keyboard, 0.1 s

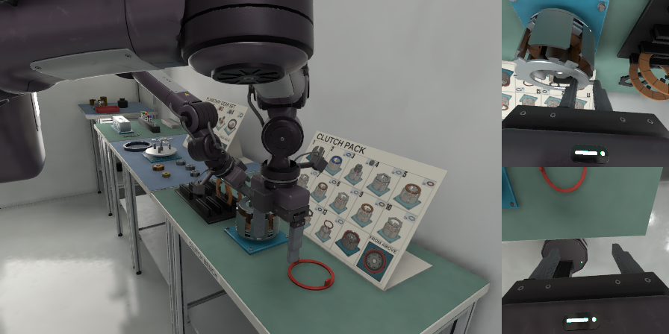R 57 332 527, 0 100 0, 58 0 -82, 88. L 8 383 852, 55 76 36, -55 0 84, 25. Base. Camera 495, 1 33 94, 100 -3 0

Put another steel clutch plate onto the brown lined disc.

L> d1 f4 x25
